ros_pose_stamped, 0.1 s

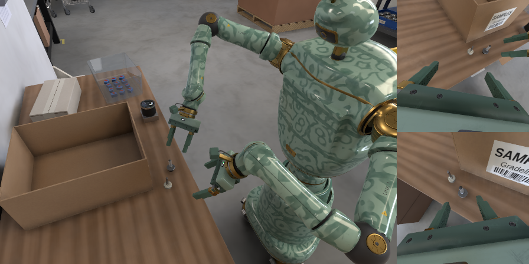R 578 -158 84, 51 42 -75, 64 -77 0, 62. L 563 68 147, 53 -45 -72, -64 -77 0, 110. Camera 752 497 779, -27 -68 -68, -93 38 0
right_pose: {position: {x: 0.5777, y: -0.1584, z: 0.0840}, orientation: {x: -0.881, y: -0.316, z: -0.333, w: 0.118}}
right_gripper: {position: 0.0620}
left_pose: {position: {x: 0.5634, y: 0.0681, z: 0.1470}, orientation: {x: 0.872, y: -0.316, z: 0.351, w: 0.130}}
left_gripper: {position: 0.1097}

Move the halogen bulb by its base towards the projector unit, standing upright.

right_pose: {position: {x: 0.5784, y: -0.1580, z: 0.0829}, orientation: {x: -0.881, y: -0.316, z: -0.333, w: 0.118}}
left_pose: {position: {x: 0.5633, y: 0.0681, z: 0.1470}, orientation: {x: 0.872, y: -0.316, z: 0.351, w: 0.130}}
